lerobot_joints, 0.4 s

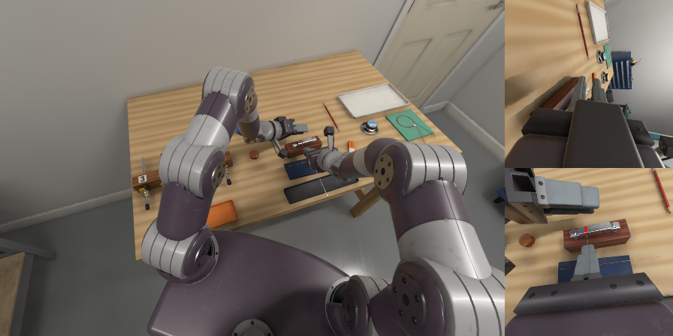R joints -11 4 72 77 -47 -26 -153, 518 -28 912, 60 44 -67, 59 -81 0, 0. L joints -4 46 20 95 -52 -55 79, 595 11 939, 62 -69 -37, -13 -56 82, 15. Torso joints 699. Camera 8 21 1561, 50 16 -85, 30 -95 0
{"right_j1.pos": -11.1, "right_j2.pos": 3.7, "right_j3.pos": 72.2, "right_j4.pos": 76.8, "right_j5.pos": -46.7, "right_j6.pos": -25.6, "right_j7.pos": -153.4, "right_grip.pos": 0, "left_j1.pos": -3.5, "left_j2.pos": 45.8, "left_j3.pos": 19.8, "left_j4.pos": 94.9, "left_j5.pos": -52.5, "left_j6.pos": -55.2, "left_j7.pos": 78.6, "left_grip.pos": 16, "t1.pos": 699.3}

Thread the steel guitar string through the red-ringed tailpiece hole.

{"right_j1.pos": -12.5, "right_j2.pos": 7.5, "right_j3.pos": 69.7, "right_j4.pos": 73.6, "right_j5.pos": -47.2, "right_j6.pos": -23.9, "right_j7.pos": -151.4, "right_grip.pos": 0, "left_j1.pos": -3.5, "left_j2.pos": 45.8, "left_j3.pos": 19.8, "left_j4.pos": 94.9, "left_j5.pos": -52.5, "left_j6.pos": -55.2, "left_j7.pos": 78.6, "left_grip.pos": 16, "t1.pos": 699.3}
